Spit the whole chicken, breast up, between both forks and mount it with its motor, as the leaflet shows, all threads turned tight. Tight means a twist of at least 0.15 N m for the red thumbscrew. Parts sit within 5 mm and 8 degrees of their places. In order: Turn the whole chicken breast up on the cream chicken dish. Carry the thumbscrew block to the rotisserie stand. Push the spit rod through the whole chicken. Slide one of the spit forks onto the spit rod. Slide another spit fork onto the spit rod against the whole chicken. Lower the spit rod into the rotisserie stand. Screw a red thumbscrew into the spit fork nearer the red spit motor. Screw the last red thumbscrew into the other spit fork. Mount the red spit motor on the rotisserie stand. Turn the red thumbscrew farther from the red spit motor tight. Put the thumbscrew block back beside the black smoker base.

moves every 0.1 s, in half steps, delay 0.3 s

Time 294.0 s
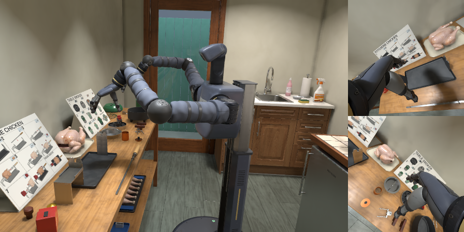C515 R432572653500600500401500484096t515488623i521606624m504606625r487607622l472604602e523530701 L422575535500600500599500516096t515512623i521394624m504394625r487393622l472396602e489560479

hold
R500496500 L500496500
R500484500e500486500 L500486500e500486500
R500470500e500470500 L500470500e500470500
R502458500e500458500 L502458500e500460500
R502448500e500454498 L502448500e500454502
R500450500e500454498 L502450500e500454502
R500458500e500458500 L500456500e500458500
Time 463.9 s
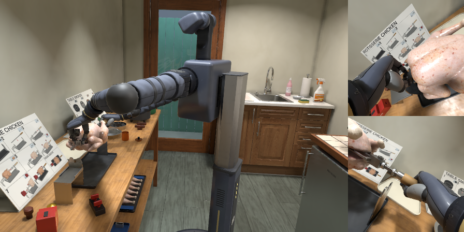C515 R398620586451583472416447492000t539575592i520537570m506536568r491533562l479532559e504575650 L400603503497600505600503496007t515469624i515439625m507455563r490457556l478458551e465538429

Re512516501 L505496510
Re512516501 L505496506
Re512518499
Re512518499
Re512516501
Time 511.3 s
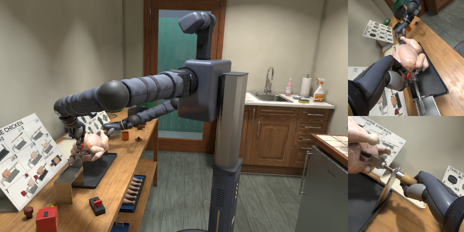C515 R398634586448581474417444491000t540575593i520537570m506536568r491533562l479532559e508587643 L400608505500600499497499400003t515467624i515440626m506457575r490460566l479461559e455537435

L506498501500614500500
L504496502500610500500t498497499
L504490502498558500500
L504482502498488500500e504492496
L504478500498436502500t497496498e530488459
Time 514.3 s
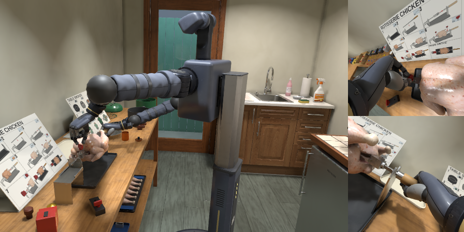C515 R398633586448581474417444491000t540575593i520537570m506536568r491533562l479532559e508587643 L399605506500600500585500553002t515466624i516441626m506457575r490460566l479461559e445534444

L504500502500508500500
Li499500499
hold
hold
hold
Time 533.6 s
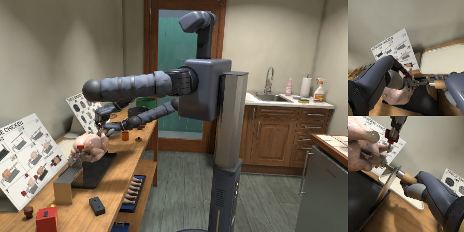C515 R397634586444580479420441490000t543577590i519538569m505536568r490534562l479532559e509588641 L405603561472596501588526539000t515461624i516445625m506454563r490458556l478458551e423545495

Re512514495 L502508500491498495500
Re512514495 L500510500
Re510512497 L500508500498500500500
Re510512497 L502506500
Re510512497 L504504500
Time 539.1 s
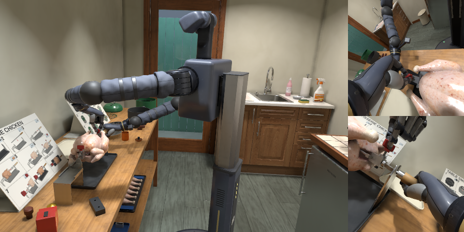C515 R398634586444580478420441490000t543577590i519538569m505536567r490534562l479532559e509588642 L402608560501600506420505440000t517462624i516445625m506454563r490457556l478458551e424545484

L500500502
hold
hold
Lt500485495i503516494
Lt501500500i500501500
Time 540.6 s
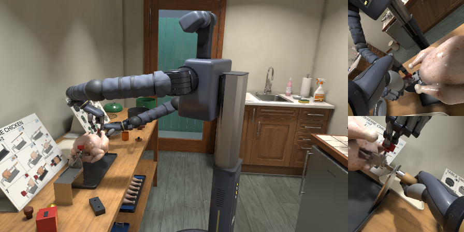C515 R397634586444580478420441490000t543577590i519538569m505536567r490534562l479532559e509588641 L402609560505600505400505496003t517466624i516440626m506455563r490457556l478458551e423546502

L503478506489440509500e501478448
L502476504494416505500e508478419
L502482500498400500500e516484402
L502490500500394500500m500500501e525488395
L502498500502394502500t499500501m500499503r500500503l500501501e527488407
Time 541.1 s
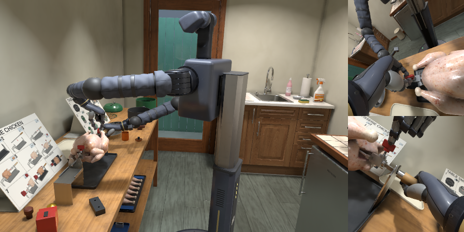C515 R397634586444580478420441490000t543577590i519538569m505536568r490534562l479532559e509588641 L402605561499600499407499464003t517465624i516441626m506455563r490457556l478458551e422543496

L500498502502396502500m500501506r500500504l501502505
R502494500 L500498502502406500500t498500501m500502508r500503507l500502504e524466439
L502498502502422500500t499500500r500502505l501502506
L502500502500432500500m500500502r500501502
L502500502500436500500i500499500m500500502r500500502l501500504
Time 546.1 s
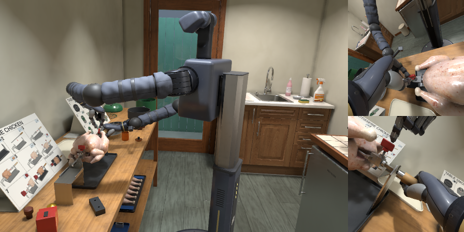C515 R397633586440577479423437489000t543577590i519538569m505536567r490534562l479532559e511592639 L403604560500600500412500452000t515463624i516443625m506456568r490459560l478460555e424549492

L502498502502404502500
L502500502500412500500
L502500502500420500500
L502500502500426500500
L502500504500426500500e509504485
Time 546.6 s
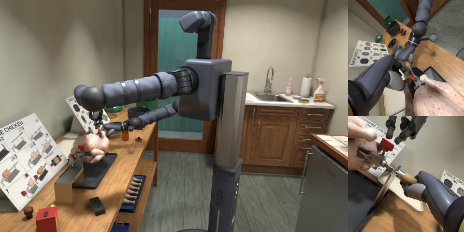C515 R397633586440577479423437489000t543577590i519538569m505536567r490534562l479532559e511592639 L403604560500600499490499401002t515465624i516441625m506456574r490459565l478461559e430547468

L500500504500422500500e506532499
L500500502500418500500e505554510
L498498500500408502500e499560528
L498498500500396502500
L498500502500390500500
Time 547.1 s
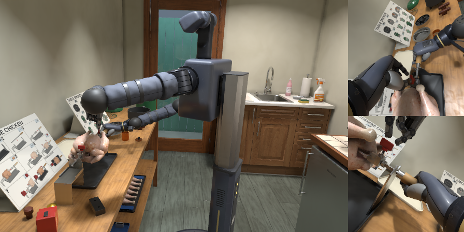C515 R397633586440577479423437489000t543577590i519538569m505536567r490534562l479532559e511592639 L403604560501600499558499419002t515465624i516441625m506456574r490459565l478461559e433548462

L500500504498392500500e471526589
L500504502496424500500
L500508502496464500500
L502516500498492500500
L502520500498504500500
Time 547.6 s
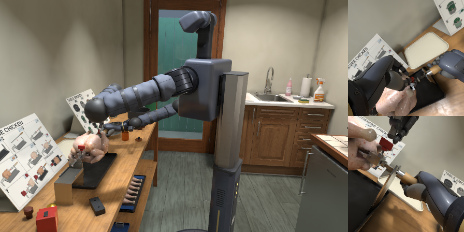C515 R397633586440577479423437489000t543577590i519538569m505536567r490534562l479532559e511592639 L403604560500600501600500499002t515465624i516441625m506456574r490459565l478461559e430560477

L500518500498514500500
L500516500498520500500t500501501
L500506502500514500500
L500500502
hold
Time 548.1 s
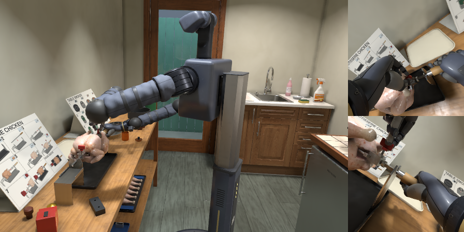C515 R397633586440577479423437490000t543577590i519538569m505536567r490534562l479532559e511592639 L402608560500600500600500501002t515465624i516441625m506456574r490459565l478461559e430562480

hold
hold
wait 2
L500500502
hold
hold
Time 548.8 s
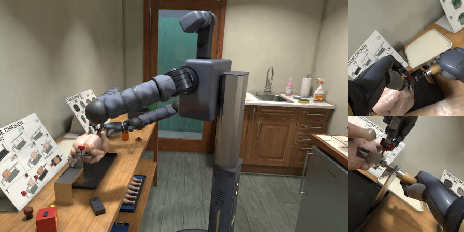C515 R397633586440577479423437489000t543577590i519538569m505536567r490534562l479532559e511592639 L402608560500600500600500497003t515466625i516441625m506456574r490459565l478461559e430562478

L500500502500550498500e508478459
L500500504500596498500
L502498500502604500500
R502494500486496499500 L504500500502600500500e516458444
L500500502502592500500t498499499
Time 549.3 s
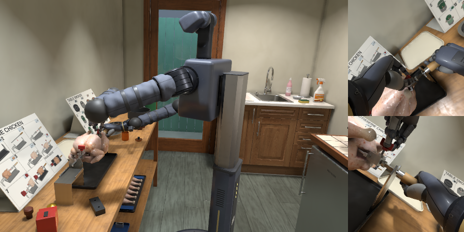C515 R397633586440577479423437489000t543577590i519538569m505536567r490534562l479532559e511592639 L402608560501600499596499472003t515466625i516441625m506456574r490459565l478461559e431560475

L498498502502582500500i500501500
L500498502502578500500
L500498502502576500500t497499499
L498498502502576500500
L498498502502578500500t496498499
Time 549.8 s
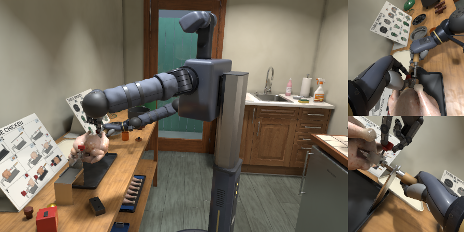C515 R397633586441578479422438489000t543577590i519538569m505536567r490534562l479532559e510591640 L403608560501600499541499409004t517467625i515440626m506456574r490459565l478461559e434551462

L498498502502584500500i500502500e478504544
L498498502502592500500t495497499
L496498504500600500500
L499498506500608500500t494497499i500501499
L499496508502614500500t493497500i500500499e471494610
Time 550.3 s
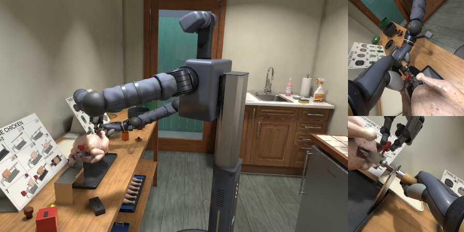C515 R397633586441578479422438489000t543577590i519538569m505536567r490534562l479532559e510590640 L403609560500600499468500405004t517467624i515440626m506456574r490459565l478461559e431552469

L501496508502616500500i500499500e477486611
L503496508500616500500e485486610
L503498506498614500500e491484606
L502494504498588500500e495472571
L502486502498524498500
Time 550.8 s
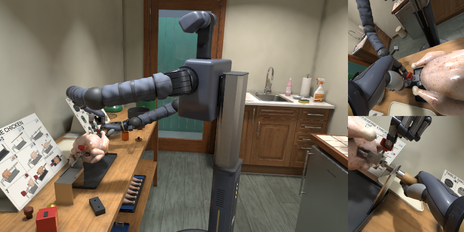C515 R397633586441578478422438489000t543577590i519538569m505536567r490534562l479532559e510590640 L402609560500600501402500478002t513465625i516440625m506456574r490459565l478461559e424552494

L500480500498460500500t499499499
L500478500500418500500t500499499i500502499e499496434
L502482500500398500500t502500499
L502490502500392500500t503502501
L502496502500390500500t503502501
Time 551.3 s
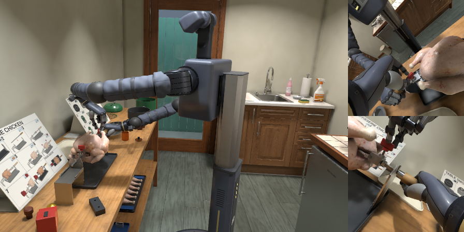C515 R397633586441578479422438489000t543577590i519538569m505536567r490534562l479532559e510591640 L403606560500600500400500503001t511464624i516440626m506456574r490459566l478461559e423548505

L500498502500390500500
L500498502502392500500
L502500502502400500500e530486419
L502500502502406500500
L502500504500416502500
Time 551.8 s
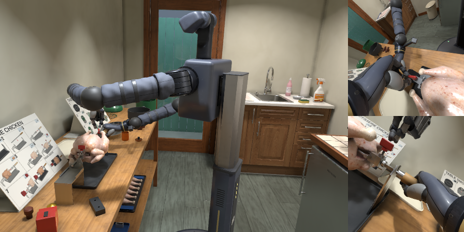C515 R397633586441578479422438489000t543577590i519538569m505536567r490534562l479532559e510591640 L402604560500600499445499416002t515466624i516441625m506456574r490459566l478461559e426549479

L502498502500424502500
L502498502500426500500
L502500502500424498500e509518489
L500500504500420500500e508548499
L500500502500414502500e504564518
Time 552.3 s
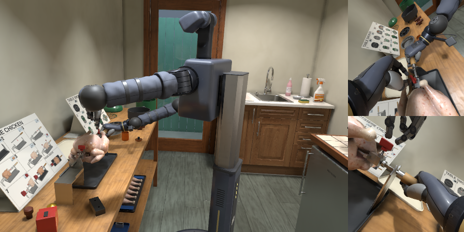C515 R397633586441578479422438489000t543577590i519538569m505536567r490534562l479532559e511591639 L402604560500600499524499403002t515466624i516441625m506456574r490459566l478461559e432545463

L498498502500404502500
L498500502500394500500
L498500502498390500500
L502500502498402500500
L502504502498440500500
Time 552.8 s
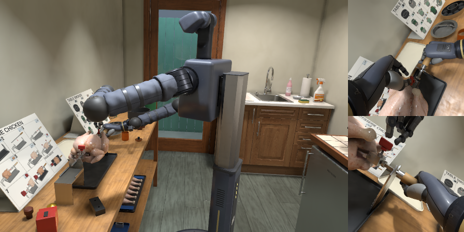C515 R397633586441578479422438489000t543577590i519538569m505536567r490534562l479532559e510591640 L402604560501600500587500451002t515466624i516441625m506456574r490459566l478461559e433556466

L500512500496476500500
L502518500496498500500
L502520500498508500500
L502516500500516500500
L500512500500518498500
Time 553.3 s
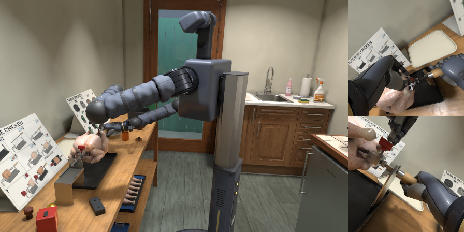C515 R397633586441578479422438489000t543577590i519538569m505536567r490534562l479532559e510591640 L402605560500600500600500507002t515466624i516441625m506456574r490459566l478461559e429563481

hold
L502500502500504500500
hold
hold
L500500502500546500500
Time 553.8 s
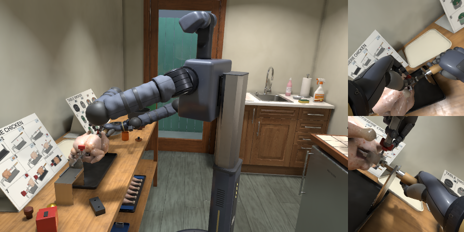C515 R397633586441578479422438489000t543577590i519538569m505536567r490534562l479532559e511591640 L402608560501600500600499496002t515466624i516441625m506456574r490459566l478461559e430563478

L500500502500594500500
L502498498500604500500e520458426
L502498500500598502500
L500498502502592500500e510462461
L500498502502584500500i500501500
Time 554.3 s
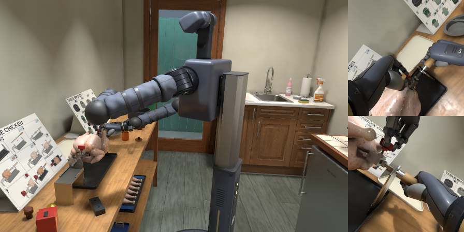C515 R397633586441578479422438489000t543577590i519538569m505536567r490534562l479532559e510591640 L402608560501600499589499454003t516466625i516440625m506456574r490459566l478461559e432561470

L498498500502578500500t497499499
L498498500502576500500
L498498500502578500500t496499499
L498498500500578500500
L498498502500586500500t494498499
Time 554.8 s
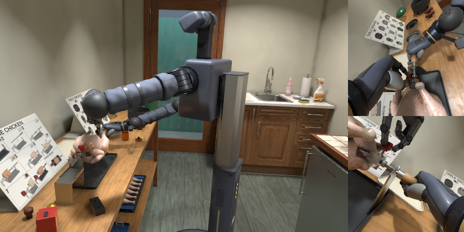C515 R397633586441578479422438489000t543577590i519538569m505536567r490534562l479532559e510591640 L403608560500600499528499404004t517467625i515440626m506456574r490459566l478461559e434552462

L498498504500598500500
L498498504502606500500t493498500i500502500e469508586
L497498506502610500500
L499498508500614500500t492498500i500501500e469488612
L501498508500616498500i500499500e476478615
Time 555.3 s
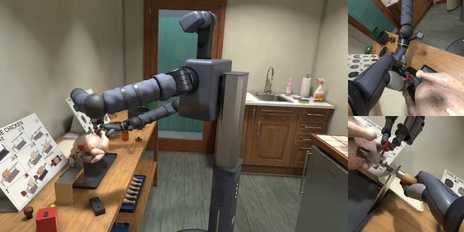C515 R397633586441578478422438489000t543577590i519538569m505536567r490534562l479532559e510590640 L403609560500600499449499414003t518467624i516440625m506456574r490459566l478461559e430555473

L501496506498616498500t495497499i500499500e485476610
L502496504498616500500e490472600
L502490504498578500500t498498499
L502482502498510500500t500499499e497482508
L502478500500450500500t501499499i500502499e496490464
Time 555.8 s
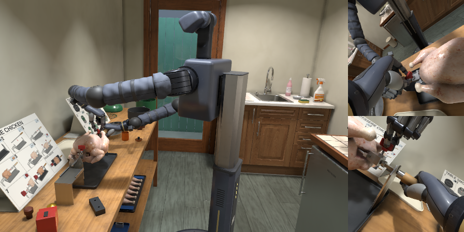C515 R397633586441578478422438489000t543577590i519538569m505536567r490534562l479532559e510591640 L402609560500600500400500503003t511466625i516439626m506456574r490459566l478461559e424552501

L502478500500412500500t502499499i500503499e501498430
L502484500500396500500t503501500i500501499e508510407
L500492502500390500500
L500498502502390500500t502501501i500499501
L502498502502390500500i500499501
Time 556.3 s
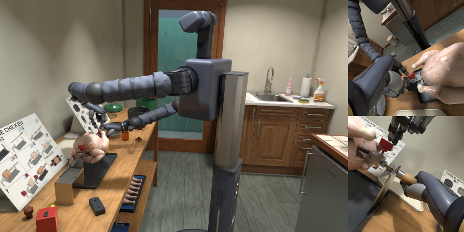C515 R397633586441578479422438489000t543577590i519538569m505536567r490534562l479532559e511591639 L403604560499600499402499479001t512464623i516441625m506456574r490459566l478461559e423548500

L502498502502394500500e529490409
L502498502502400500500
L502498502502408502500
L502500502502416502500
L502500502500422500500
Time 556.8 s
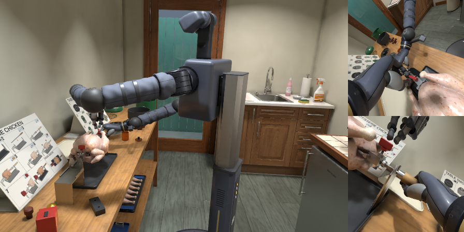C515 R397633586441578479422438489000t543577590i519538569m505536567r490534562l479532559e511591640 L402604560500600499466499406002t515466624i516440626m506456574r490459566l478461559e428550473

L502500502500424498500e509504487
L502498504500422500500e508530497
L500500504500420502500e507550507
L498500502500412502500e499552526
L498498500500402500500
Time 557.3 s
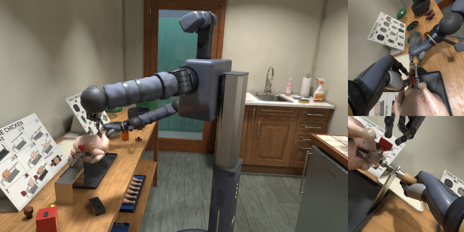C515 R397633586441578479422438489000t543577590i519538569m505536567r490534562l479532559e511591639 L403604560501600499541499409002t515466624i516440626m506456574r490459566l478461559e433547462

L500498502500396500500
L500500502498392500500e472528583
L500502502498408502500
L500506502498448502500
L502512500
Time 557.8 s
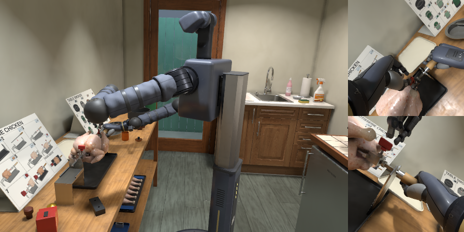C515 R397633586441578479422438489000t543577590i519538569m505536567r490534562l479532559e511591639 L402604560501600501597500474002t515466624i516440626m506456574r490459566l478461559e432559470

L502518498498500498500
L500518500498510498500
L500514500498518500500e503492486
L500510502500516500500
L500502502500508500500
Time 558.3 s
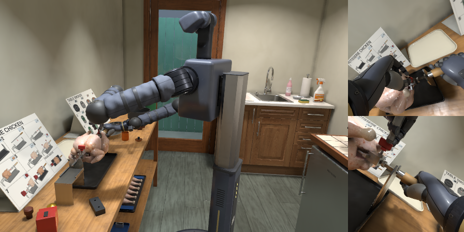C515 R397633586441578479422438489000t543577590i519538569m505536567r490534562l479532559e511591639 L402606560500600501600500506002t515465624i516440626m506456574r490459566l478461559e430563481

hold
hold
L502500502500550500500
L502500502500596500500
L504498498500606500500
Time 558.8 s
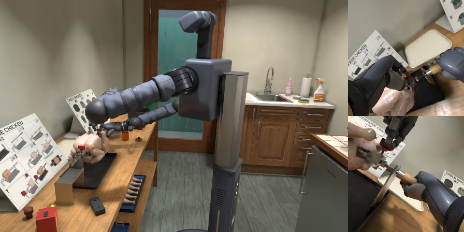C515 R397633586441578479422438489000t543577590i519538569m505536567r490534562l479532559e511591639 L402608560500600500600500497002t515466624i516440626m506456574r490459566l478461559e430562478

L502498500502600500500t499500500e515456446
L500498502502590500500
L500498500502582500500i500502499
L500498500502578500500t497500499
L498498500502576500500
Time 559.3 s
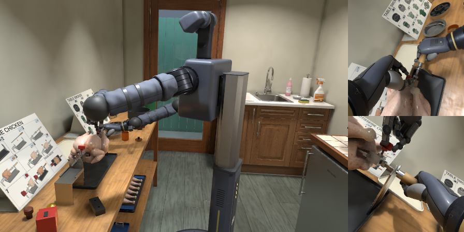C515 R397633586441578478422438489000t543577590i519538569m505536567r490534562l479532559e511591639 L403608560500600499566499425003t517466625i516439626m506456574r490459566l478461559e433555464

L498498502500576500500i500502499
L498498502500576500500t495499500
L498498502502584500500i500502500
L498498502502596500500i500502500
L496498502500606500500t493498499e468506584
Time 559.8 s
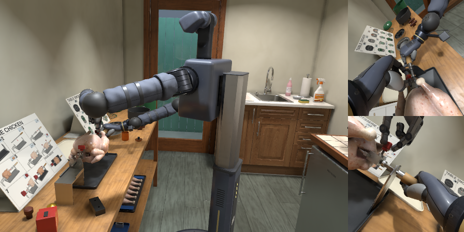C515 R397633586441578478422438489000t543577590i519538569m505536567r490534562l479532559e510591640 L403608560500600499500499400004t518467624i516440625m506456574r490459566l478461559e433552464

L496498504500610500500
L497498508500614500500t492498499e471490610
L499496508500616500500t491499499i500503499e475478613
L499496510500616500500t490499499e483478612
L501496510500616500500t490499499e492480599
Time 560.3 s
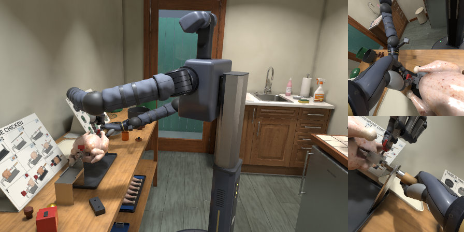C515 R397633586442578478422439489000t543577590i519538569m505536567r490534562l479532559e510590640 L403609559500600499420499441003t519466624i516440626m506456574r490459566l478461559e427555482

L503492508498584498500e495470571
R504494498486498501500 L502484504498516498500
L502478502500456500500t498499500
L502478500500416500500t500499500
L500484500500396500500t504500500i500500501
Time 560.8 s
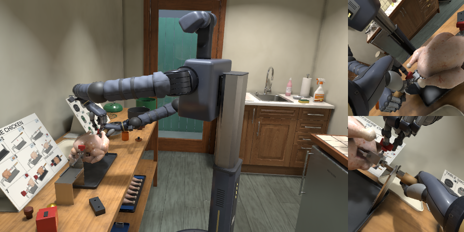C515 R397633586441578478422438489000t543577590i519538569m505536567r490534562l479532559e510590640 L403608560500600500403500525003t510466624i516440625m506456574r490459566l478461559e423549507

L500492500500390500500t506501501i500498501
L502496502500390500500e521504393
L502498502502390500500
L502498500502394502500t501500500
L502498500502402502500e528484423
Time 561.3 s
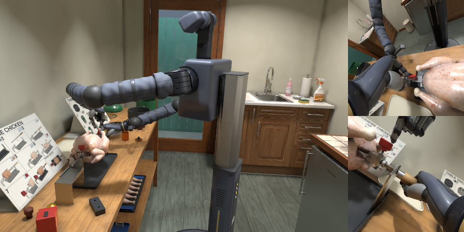C515 R397633586441578479422438489000t543577590i519538569m505536567r490534562l479532559e510591640 L402604560500600499418499443002t513466624i516441626m506456574r490459566l478461559e424550489

L502500502502408500500
L502500504502416500500
L502498502500424500500
L502500502500426500500
L502500502500424500500e509524491
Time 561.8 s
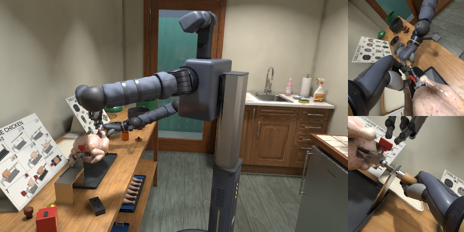C515 R397633586441578478422438489000t543577590i519538569m505536567r490534562l479532559e510591640 L402604560500600499497499400002t515466625i516441626m506456574r490459566l478461559e431547466

L500498502500420500500e508550501
L498500502500414500500e502562522
L498500502500402502500
L498500502500392502500
L498498502500390502500
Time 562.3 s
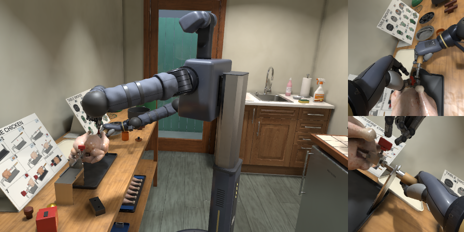C515 R397633586441578479422438489000t543577590i519538569m505536567r490534562l479532559e510591640 L403604560501600499564499423002t515466625i516441626m506456574r490459566l478461559e434550462

L500500502498406500500
L500506502498444500500
L502514500496478500500
L502520498496498498500
L502518500498510498500
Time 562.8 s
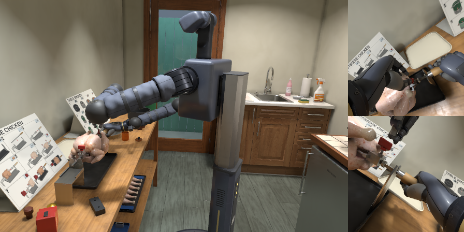C515 R397633586441578479422438489000t543577590i519538569m505536567r490534562l479532559e510591640 L402604561500600501600500503002t515466625i516441626m506456574r490459566l478461559e430562478

L500514502500516500500
L500508502500518500500
hold
hold
hold
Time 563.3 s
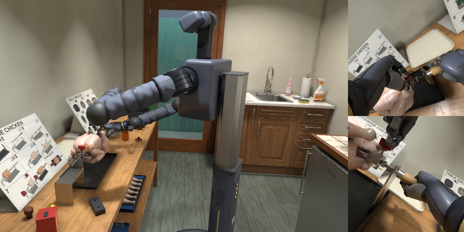C515 R397633586441578479422438489000t543577590i519538569m505536567r490534562l479532559e510591640 L402608560500600500600500499002t515466624i516441626m506456574r490459566l478461559e430564479

L500500502500548500500
L500500502500596500500e518464424
R502494500486498503500 L502498500502606500500
L502498500502598500500e516458442
L500498500502590502500
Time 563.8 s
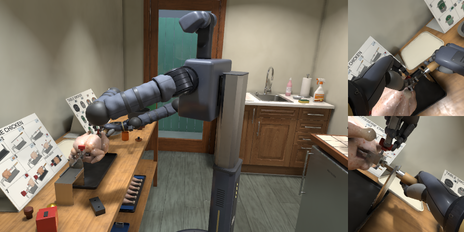C515 R397633586441578479422438489000t543577590i519538569m505536567r490534562l479532559e510590640 L402608561500600499596499472003t515466625i516441626m506456574r490459566l478461559e431563475

R502494502 L498498500502582502500t497499499i500501499
L498498500500578500500t496499499
L496498498500576500500t495500500
L496498500502578500500t494501500
L494498501502580502500t493501500
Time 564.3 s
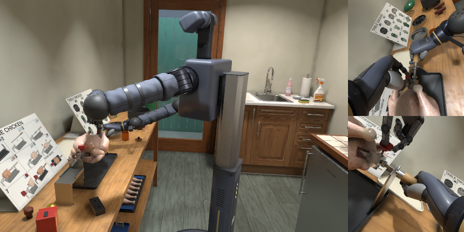C515 R397633586441578479423438489000t543577590i519538569m505536567r490534562l479532559e511591639 L403608561500600500541500409002t519465624i516440625m506456574r490459566l478461559e434554462

L494498501500586502500t491501500
L492498501500596500500t489502500
R502492500484498506500 L492498503500606500500t488502500e467504588
L492498505500612502500t486503500e466496602
L493498507500614502500t485503500i500501501e469486610
